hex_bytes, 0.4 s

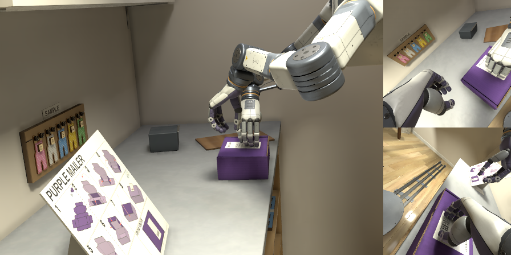R 177 448 1598, 1 100 0, -21 0 -98, 37, tips 15 20 124, 21 72 126, 4 71 125, -13 73 122, -27 75 109. L 85 344 1407, 14 99 8, 86 -9 -50, 20, tips 15 -29 125, 21 -64 126, 4 -64 126, -12 -65 122, -28 -66 109. Base. Camera 1335, -2 23 97, 100 8 0

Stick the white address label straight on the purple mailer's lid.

7F277462F8008008009EC80080080080080080080180F808800800800800800800800800800800800800CAD800800800800800800800800800800800800800800800800800800
